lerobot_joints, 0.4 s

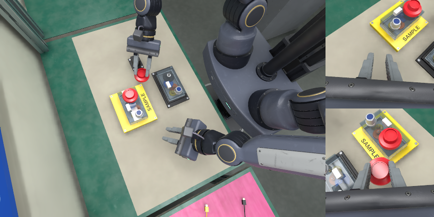R joints 5 24 -12 118 51 31 62, 459 -186 108, 35 53 -77, 83 -56 0, 33. L joints 1 27 9 124 85 5 50, 470 73 123, 46 -49 -74, -73 -69 0, 23. Torso joints 499. Camera 562 127 687, -19 -24 -95, -91 42 7
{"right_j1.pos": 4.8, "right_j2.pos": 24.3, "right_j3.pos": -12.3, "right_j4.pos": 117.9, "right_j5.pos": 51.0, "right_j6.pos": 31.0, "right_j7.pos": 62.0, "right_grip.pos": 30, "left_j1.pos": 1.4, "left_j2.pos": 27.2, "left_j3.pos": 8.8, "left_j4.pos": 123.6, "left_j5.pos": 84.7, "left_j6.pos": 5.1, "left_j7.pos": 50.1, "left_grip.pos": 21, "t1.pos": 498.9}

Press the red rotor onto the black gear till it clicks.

{"right_j1.pos": 8.2, "right_j2.pos": 16.4, "right_j3.pos": -10.2, "right_j4.pos": 133.4, "right_j5.pos": 52.7, "right_j6.pos": 29.1, "right_j7.pos": 49.9, "right_grip.pos": 0, "left_j1.pos": 1.4, "left_j2.pos": 27.2, "left_j3.pos": 8.8, "left_j4.pos": 123.5, "left_j5.pos": 84.7, "left_j6.pos": 5.1, "left_j7.pos": 50.2, "left_grip.pos": 21, "t1.pos": 498.9}
